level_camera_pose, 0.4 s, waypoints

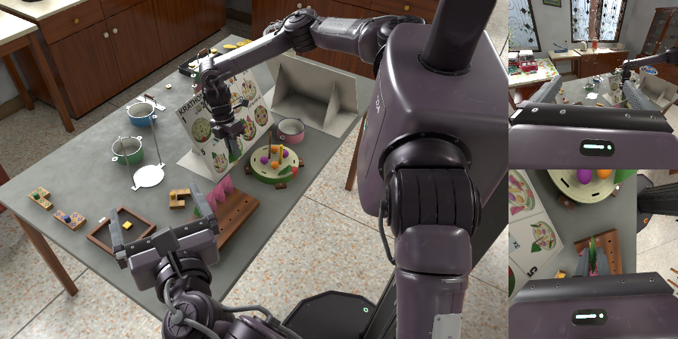R -64 877 945, 21 96 -20, 70 -29 -65, 10. L -144 450 369, -41 7 91, 91 0 41, 110. Base. Camera 1041, 0 71 70, 100 0 0
R484719486521596480570471435010 L464613342459507591591500541110 B500500500

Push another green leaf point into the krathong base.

R496727505528596492592471472000
